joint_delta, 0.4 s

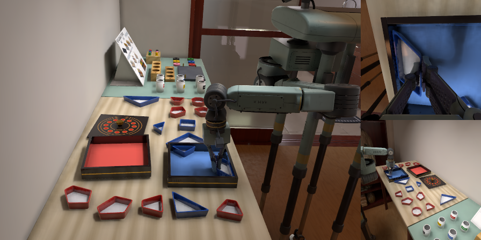R joints -109 103 87 124 76 91 -103, 479 287 33, -10 0 -100, 99 -2 -10, 2. Torso joints 578. Base. Camera 677 1177 621, -7 -90 -43, -100 6 4

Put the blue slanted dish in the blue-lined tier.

R497499500503504496499512 B500500500
